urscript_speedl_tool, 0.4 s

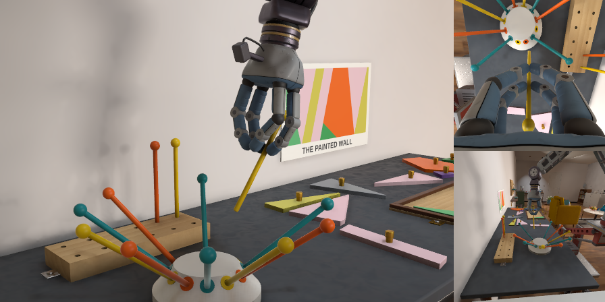R 49 130 764, -19 97 -15, -72 -4 69, 0, tips 18 -6 146, 18 7 146, -18 9 147, -18 -11 147. Base. Camera 326, 0 18 98, 100 0 0

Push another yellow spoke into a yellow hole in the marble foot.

speedl(in_tool([-0.070, -0.115, 0.050, -0.11, 0.39, 0.46]), a=5)
rq_move(255)
set_thumb([0.000, 0.000, 0.000])
set_index([0.000, 0.000, 0.000])
set_middle([0.000, 0.000, 0.000])
set_ring([0.000, 0.000, 0.000])
set_base([0.000, 0.000, 0.000])
